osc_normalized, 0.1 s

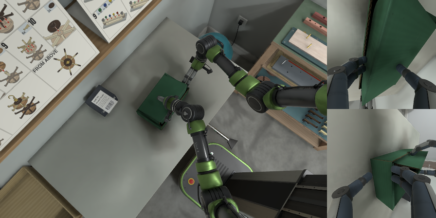R 538 -221 65, -5 75 -66, -5 65 75, 41, tips 0 -29 146, 12 29 147, -12 29 147. L 536 -57 104, 32 -18 -93, 93 26 27, 65, tips 0 42 145, 12 -39 147, -12 -42 147. Base. Camera 336 222 1159, 18 -22 -96, -78 -63 -1

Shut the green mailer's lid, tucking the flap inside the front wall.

[0.000, 0.000, 0.000, 0.000, 0.000, 0.000, 0.58, 0.000, 0.000, 0.000, 0.000, 0.000, 0.000, 0.000, -0.009, -0.001, -0.014, -0.003, 0.005, -0.026, 0.102, -0.006, -0.06, 0.000, 0.012, 0.000, 0.000, -0.008, 0.000, 0.000, -0.007, 0.000, 0.000, 0.000, 0.000]
